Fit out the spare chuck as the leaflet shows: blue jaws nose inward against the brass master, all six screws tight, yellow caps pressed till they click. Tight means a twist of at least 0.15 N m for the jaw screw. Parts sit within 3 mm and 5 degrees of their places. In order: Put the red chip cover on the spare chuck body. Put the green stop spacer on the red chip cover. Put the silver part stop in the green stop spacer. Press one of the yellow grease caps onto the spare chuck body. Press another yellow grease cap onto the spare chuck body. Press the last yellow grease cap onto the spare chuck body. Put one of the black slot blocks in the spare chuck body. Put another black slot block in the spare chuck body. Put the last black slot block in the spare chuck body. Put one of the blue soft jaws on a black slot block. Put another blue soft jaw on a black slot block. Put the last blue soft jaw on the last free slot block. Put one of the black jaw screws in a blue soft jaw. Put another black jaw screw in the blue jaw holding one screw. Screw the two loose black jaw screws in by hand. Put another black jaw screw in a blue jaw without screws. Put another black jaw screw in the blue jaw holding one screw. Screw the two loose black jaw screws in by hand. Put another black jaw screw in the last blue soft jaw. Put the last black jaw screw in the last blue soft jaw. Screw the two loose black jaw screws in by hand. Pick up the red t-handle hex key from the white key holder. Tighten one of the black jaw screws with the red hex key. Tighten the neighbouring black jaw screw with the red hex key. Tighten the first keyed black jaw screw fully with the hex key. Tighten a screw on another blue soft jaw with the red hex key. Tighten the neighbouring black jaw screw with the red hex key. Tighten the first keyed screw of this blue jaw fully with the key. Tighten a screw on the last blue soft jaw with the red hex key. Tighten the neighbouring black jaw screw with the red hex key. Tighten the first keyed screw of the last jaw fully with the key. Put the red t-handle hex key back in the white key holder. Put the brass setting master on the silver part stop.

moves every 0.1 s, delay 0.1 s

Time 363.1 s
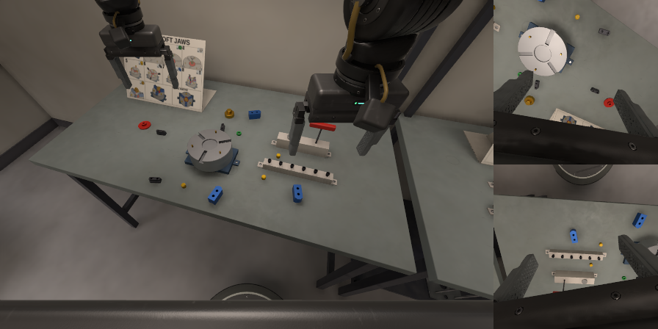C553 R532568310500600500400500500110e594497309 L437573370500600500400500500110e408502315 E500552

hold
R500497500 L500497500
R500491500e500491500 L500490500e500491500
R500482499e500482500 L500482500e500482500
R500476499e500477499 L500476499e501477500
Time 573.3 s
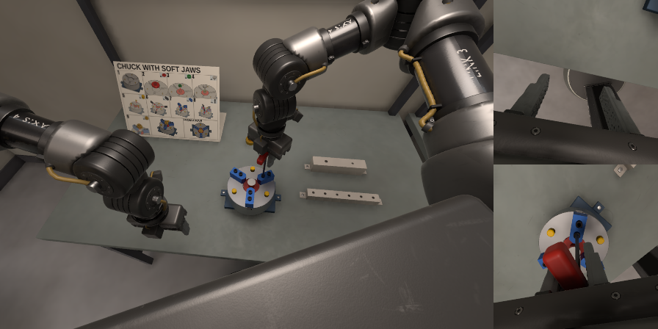C556 R512626340500600501572500430022e566531350 L447638292500600500600500491069e395541305 E483556

hold
R501499500500492500500
R501499501500481500500e499496499
R500499501500474500500
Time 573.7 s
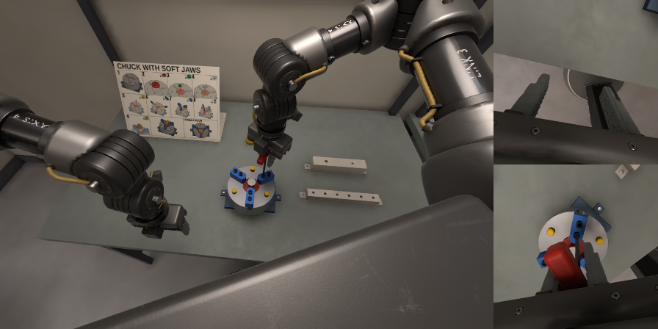C556 R512626340500600501581500441020e565531350 L447638292500600500600500491069e395541305 E483556

R499499501500475500500
R499499500500485500500
R499499500500494500500
R500496500
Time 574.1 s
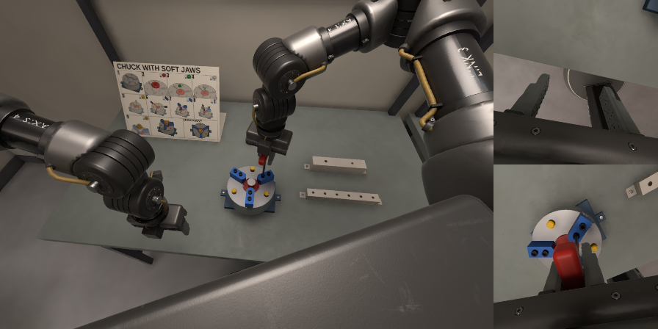C556 R511626340500600501593500463017e565530350 L447638292500600500600500491069e395542305 E483556

R500493500500499500500
R498490499500492500500
R495490499500482500500
R492493500500468500500e491491498
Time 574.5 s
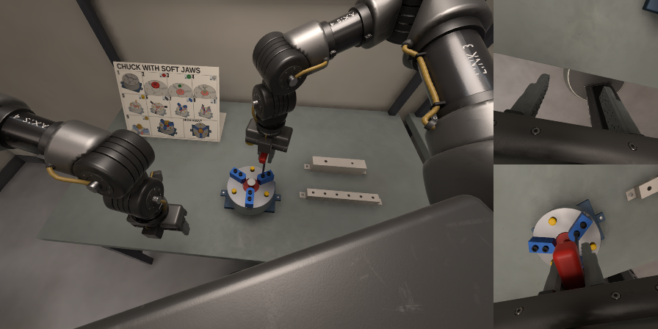C556 R510622340500600501597500476017e565528349 L447638292500600500600500491069e395542305 E483556

R489497500500456499500e487493499
R487499500500449499500e486496500
R487500500500447500500e486496499
R487499501500446500500e487494499
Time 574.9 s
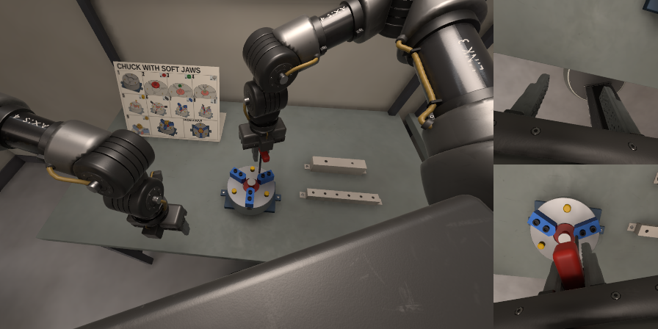C556 R505622340500600501590499545017e559525349 L447638292500600500600500491069e395542305 E483556

R487499500500446500500e485494498
R487499500500446500500
R487499500500447500500
R487499500500447500500
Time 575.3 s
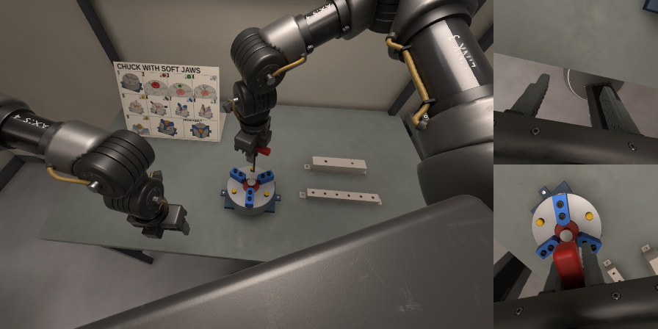C556 R500622341500600501531499595017e553523348 L447638292500600500600500491069e395542305 E483556

R487499500500446500500e486493497
R487499500500446500500e485492496
R487499500500446500500e485493496
R488499500500450500500e486494496
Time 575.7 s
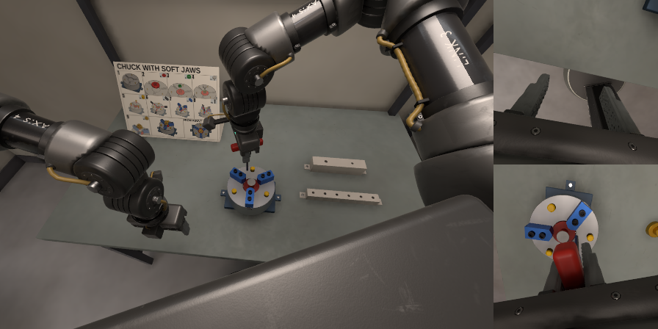C556 R494621341500600501454500589017e547520347 L447638292500600500600500491069e395542305 E483556

R489499500500455500500
R492499500500465500500
R495499500500476500500
R498500500500488500500
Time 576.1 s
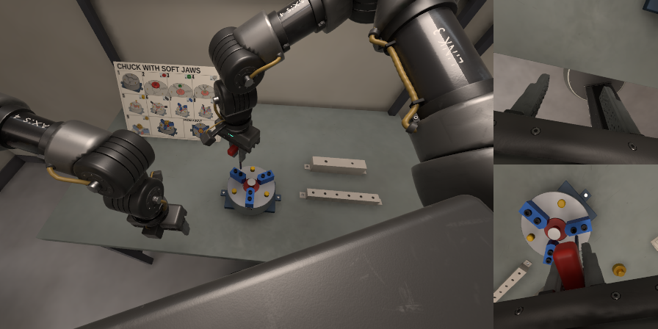C556 R491621341500600500416500554017e543519346 L447638292500600500600500491069e395542305 E483556

R499500500500496500500
hold
hold
R500503497500508500500
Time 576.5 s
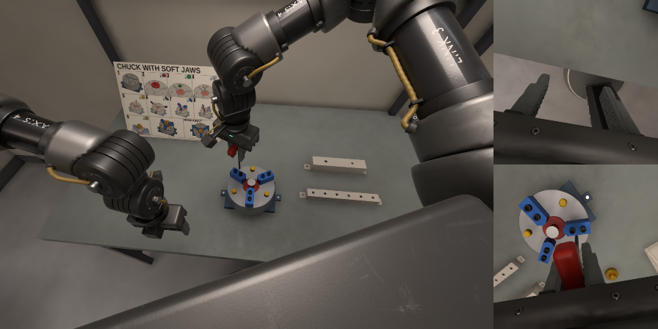C556 R490621341500600500414500551017e542519346 L447638292500600500600500491069e395542305 E483556

R501506495500515500500
R501508495500517500500
R500507496500515500500
R500507497500509500500
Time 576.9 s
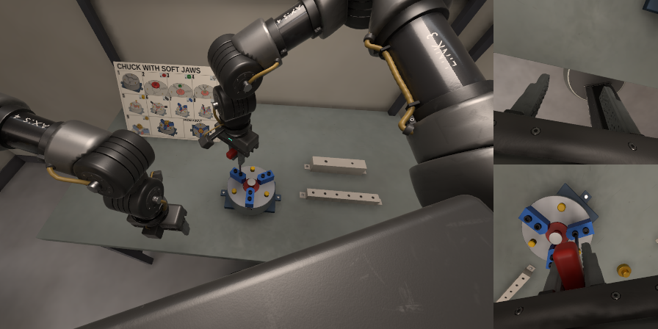C556 R490624339500600500427500568017e542522347 L447638292500600500600500491069e395542305 E483556

R500507499500507500500
R499504501500522500500
R498501502500540500500
R499500503500549500500e502505502
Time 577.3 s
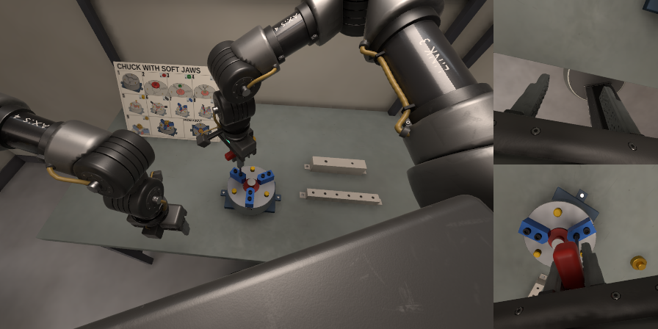C556 R490626339500600500453500589017e542525347 L447638292500600500600500491069e395542305 E483556

R499500503500551501500
R500500503500551500500
R501500503500552500500
R502500503500551501500
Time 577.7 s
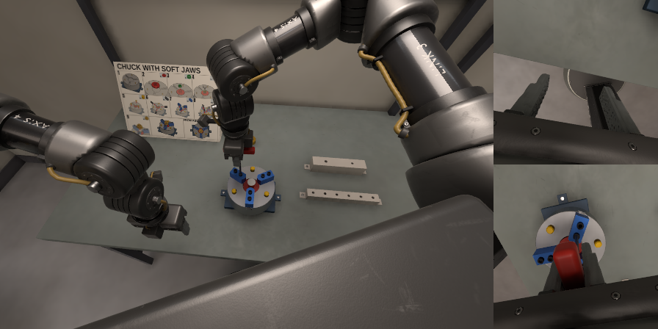C556 R490626341500600500526500596017e543528349 L447638292500600500600500491069e395542305 E483556

R502500503500552500500e505506502
R502500502500552500500
R503500502500549500500
R502500501500530500500
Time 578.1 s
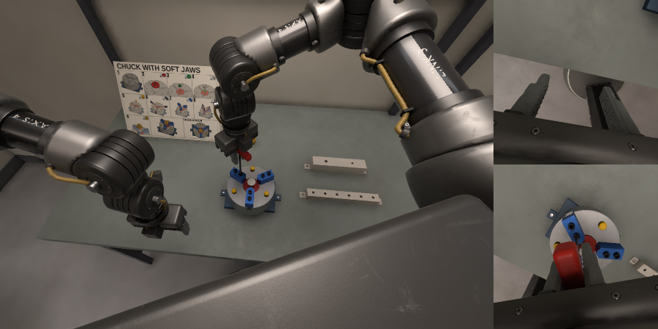C556 R491626342500600500585500553017e546531350 L447637292500600500600500491069e395541305 E483556

R501500500500511500500
hold
hold
R499499500500492499500
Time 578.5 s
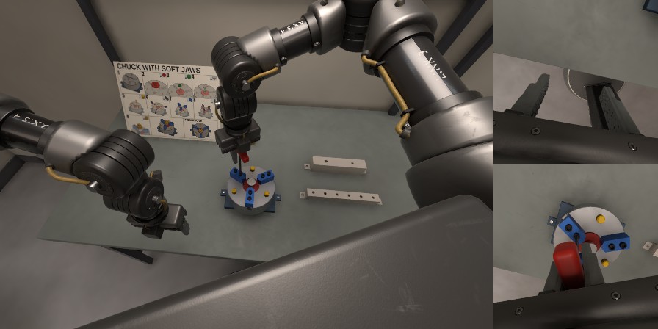C556 R491626342500600500590500544017e546532350 L447637292500600500600500491069e395541305 E483556

R499499499500486499500
R500496499500489500500
R500493500500494500500
R499490500500489500500
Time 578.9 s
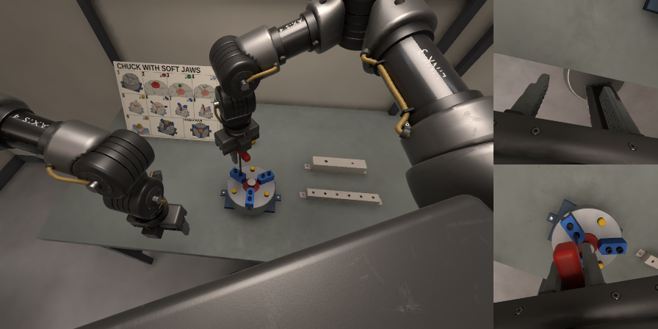C556 R491625342500600500582500557017e546530349 L447638292500600500600500491069e395541305 E483556

R498490500500478500500e498487497
R496493501500463500500e495486496
R495497502500452500500
R495499501500446500500
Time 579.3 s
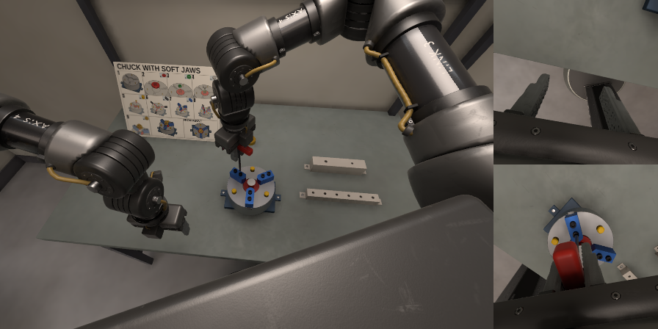C556 R490622342500600500545500589017e544526348 L447638292500600500600500491069e395542305 E483556

R495499502500443500500
R495498502500442500500
R496499502500444500500e492489495
R495499501500446500500
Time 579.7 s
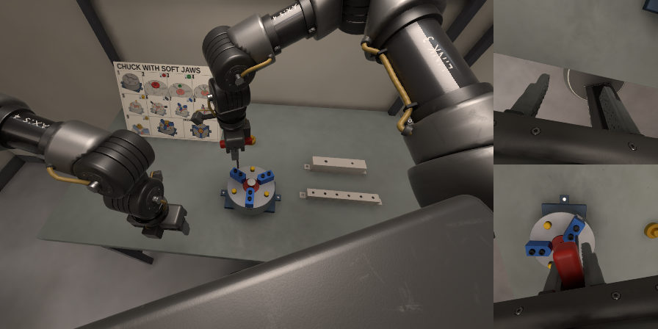C556 R487622343500600500464500593017e541522346 L447638292500600500600500491069e395542305 E483556

R496498501500450500500
R497499501500462500500
R498499501500474500500
R499500501500486499500
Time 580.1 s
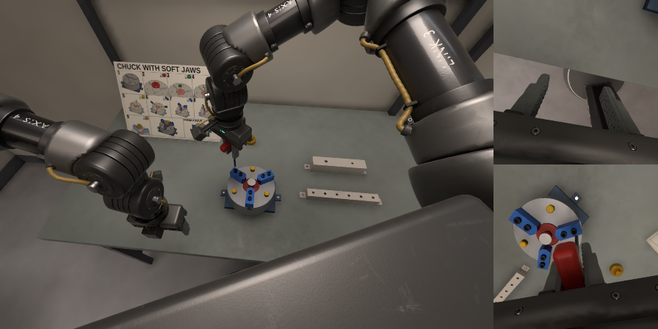C556 R486621344500600500419500558017e539519345 L447638292500600500600500491069e395542305 E483556

hold
hold
hold
R501504497500510501500
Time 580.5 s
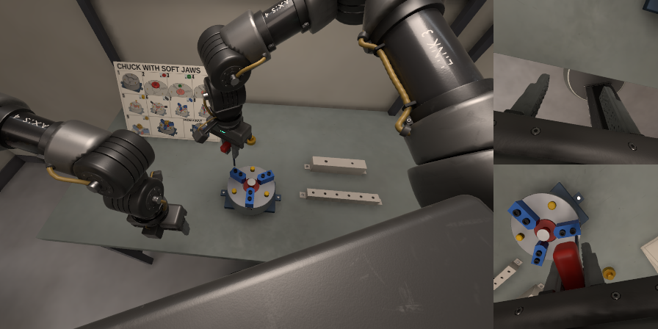C556 R486622344501600500416500555017e538519345 L447638292500600500600500491069e395542305 E483556

R501509494500519501500
R501511495500515500500
R500510498500511500500
R499506500500527500500
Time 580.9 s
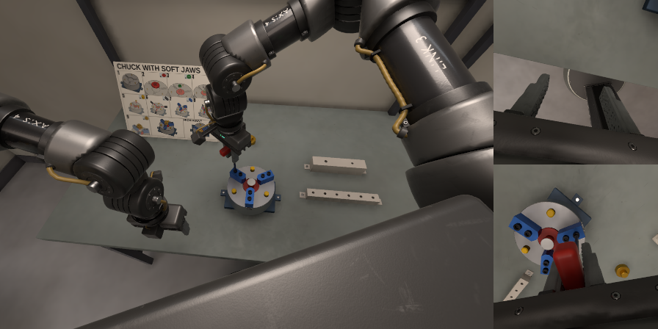C556 R486626342500600500430500571017e538523346 L447638292500600500600500491069e395542305 E483556

R498501502500547500500
R499500503500557500500e503508503
R500500504500559501500
R501500504500559501500
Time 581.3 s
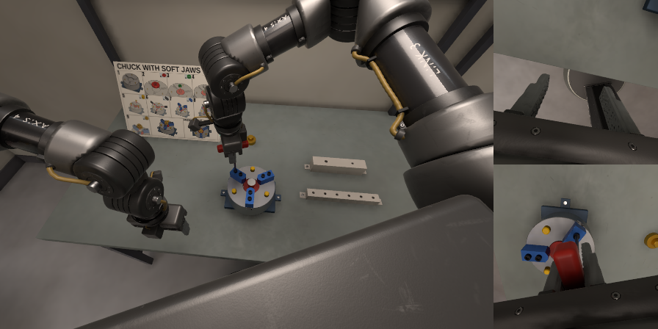C556 R486626343500600500499500600017e539527348 L447638292500600500600500491069e395542305 E483556

R501500503500558500500
R502500503500558500500
R503500503500559500500e506509503
R503500502500559500500
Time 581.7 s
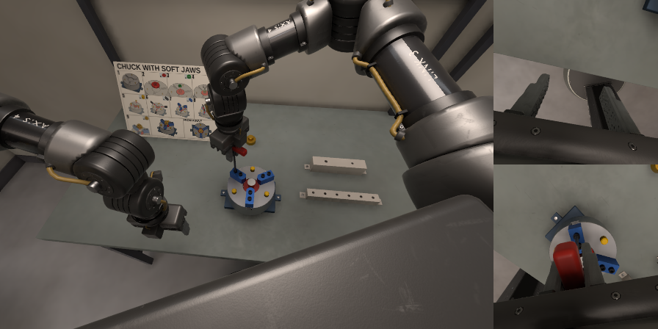C556 R486626345500600500575500566017e542532349 L447638292500600500600500491069e395542305 E483556

R504500501500559500500e504502501
R504500500500559500500e503497500
R504500500500554500500e502499500
R502500500500535499500
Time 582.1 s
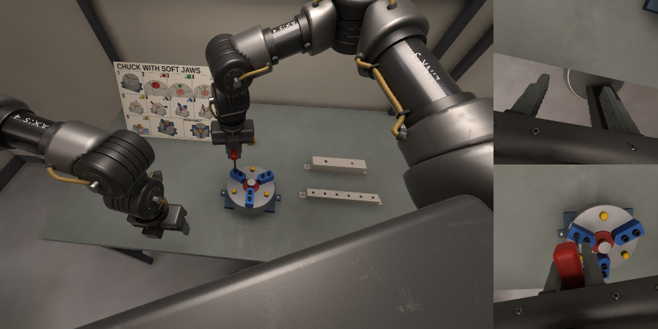C556 R488626345499600501599501488017e544533350 L447638292500600500600500491069e395542306 E483556

hold
R500500500500503500500
hold
hold
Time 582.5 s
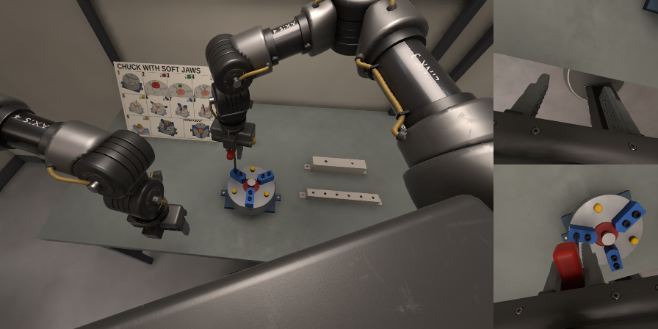C556 R488626345500600500597500476017e544533350 L447638292500600500600500491069e395542305 E483556

R502500499500523500500e502497500
R503500498499543500500e501495499
R502500499499534500500
R501500499
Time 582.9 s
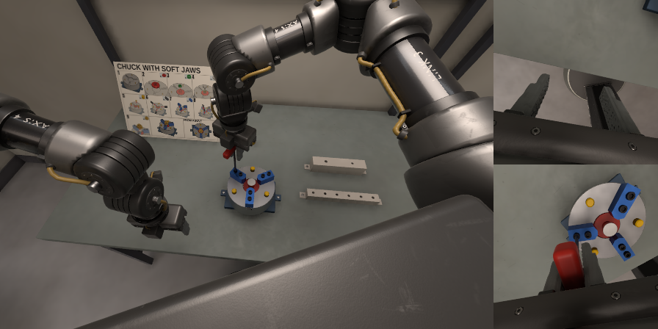C556 R489626345500600500580500440017e544532350 L447638292500600500600500491069e395542305 E483556

hold
R500500499500501500500
hold
hold
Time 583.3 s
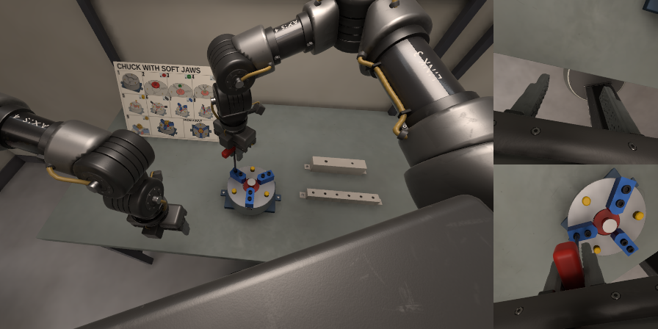C556 R489626345500600501579500438017e544532350 L447638292500600500600500491069e395542305 E483556

R501500498499524500500
R502500497499543500500
R502500498499534500500
hold
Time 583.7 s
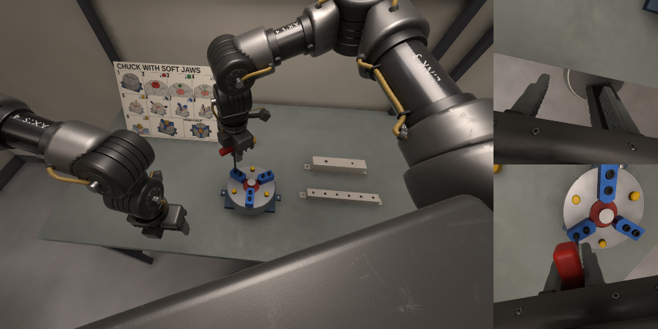C556 R489626344500600500549500413017e545534350 L447638292500600500600500491069e395542305 E483556

hold
R501500499500501500500
hold
hold
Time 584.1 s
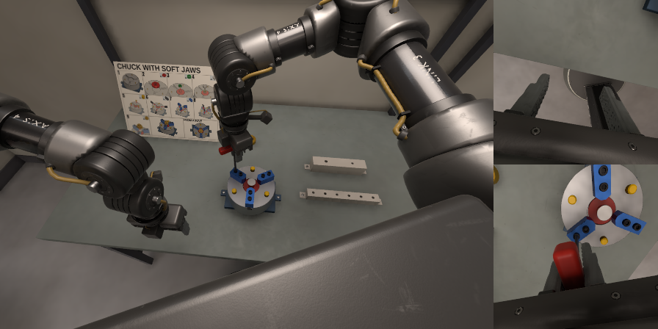C556 R489626344500600500547501412017e546534350 L447638292500600500600500491069e395542305 E483556

R501500498499524500500e498490498
R501500496499543500500
R501500497500534500500
hold
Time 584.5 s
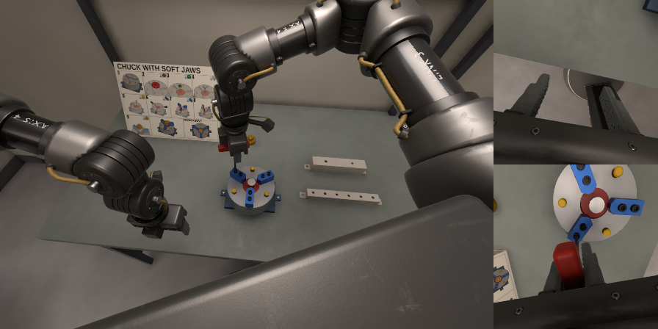C556 R490626344500600501509501400017e545533350 L447638292500600500600500491069e395542305 E483556

R500499499499503500500
hold
hold
R500500497499524500500e500500500
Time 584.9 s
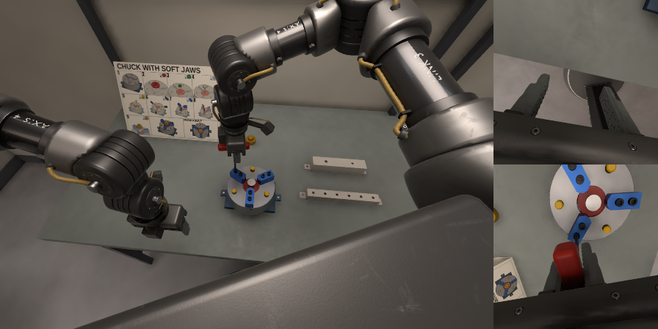C556 R490626343500600500507500400017e545533350 L447638292500600500600500491069e395542305 E483556

R500500496499543500500e496494498
R500500497500533500500e497493498
R500500498499513500500
hold
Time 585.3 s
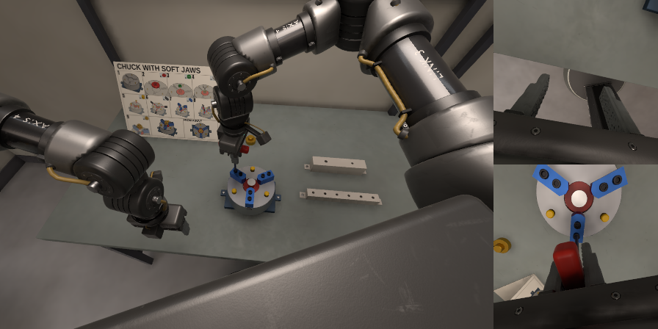C556 R489626343500600500466500406017e544531349 L447638292500600500600500491069e395541305 E483556

hold
R499500498500524500500
R499500496500544500500
R499500497500534500500
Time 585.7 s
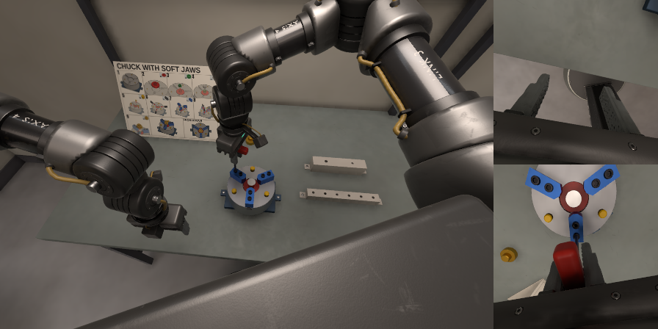C556 R489626342500600501440501420017e544533350 L447637292500600500600500491069e395541305 E483556

R500500498499514501500
hold
hold
R499500499499508500500
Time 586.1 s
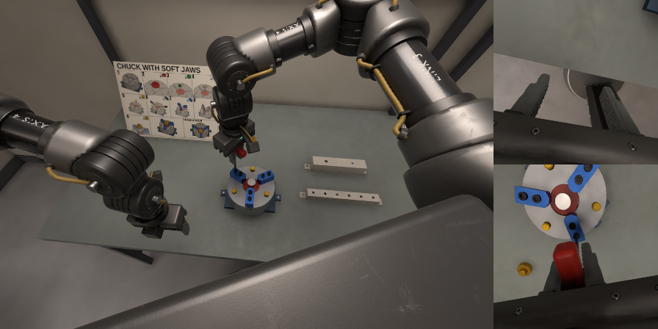C556 R489626342500600500431500428017e545534350 L447637292500600500600500491069e395541305 E483556

R499500498499513500500
R499500498500510500500
R500500499
R500500499499502500500
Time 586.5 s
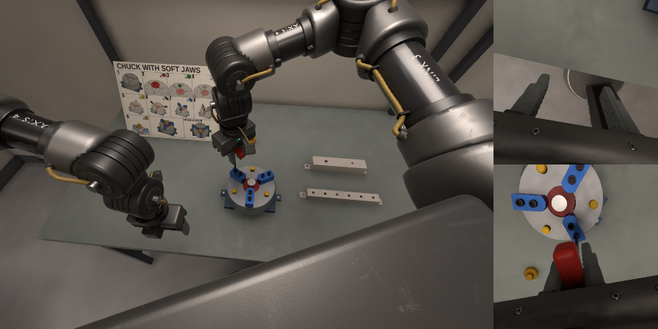C556 R489626342500600500423500436017e544534350 L447637292500600500600500491069e395541305 E483556

hold
hold
R500499499500493500500e499495499
R501499500500486500500
R501496500500489500500
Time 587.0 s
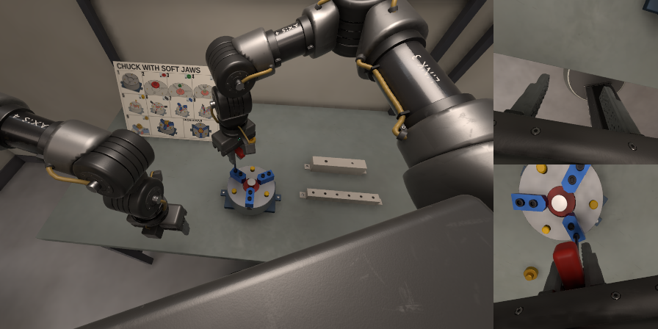C556 R489626342500600500428500431017e544533350 L447637292500600500600500491069e395541305 E483556

R500493499499494500500
R500491499500488500500
R500492500500478500500
R499494501500463500500
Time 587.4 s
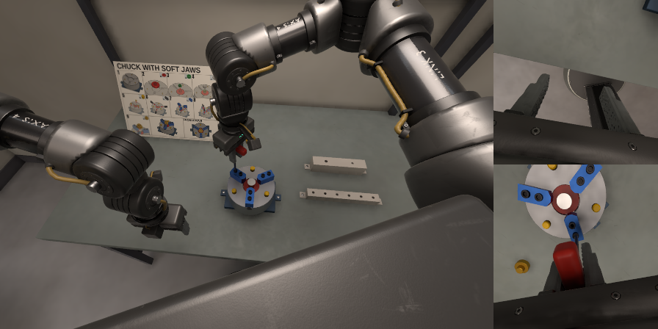C556 R489623342500600500441500419017e545530349 L447637292500600500600500491069e395541305 E483556

R498496501500451500500e496488497
R499498501501446500500e495487496
R499498500501444500500
R499499500500443500500
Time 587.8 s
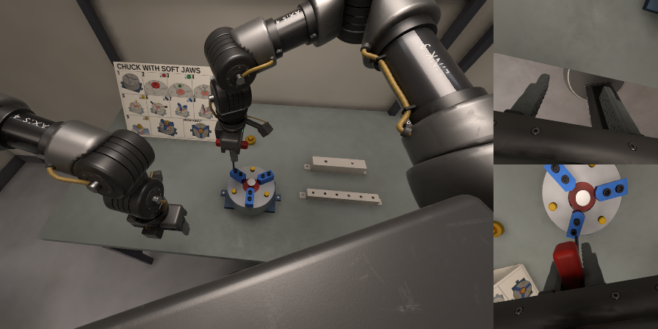C556 R489622342500600500508500400017e543526348 L447638292500600500600500491069e395542305 E483556

R499499500500443500500
R499499501500443500500e495489496
R498499501500444500500
R499499501500443500500
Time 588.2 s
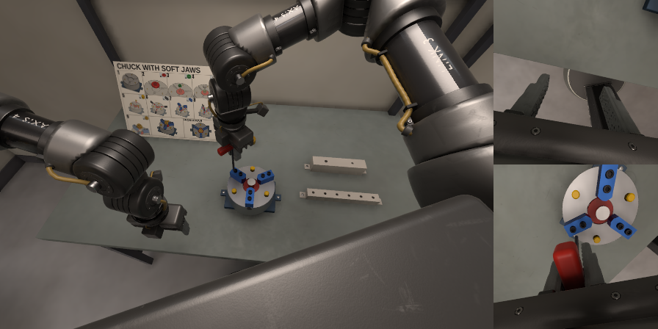C556 R488622342500600500579500439017e541522347 L447637292500600500600500491069e395541305 E483556

R499499500501443500500e496490496
R499499500500443501500
R499499501500443500500
R499499501500444500500e494489495
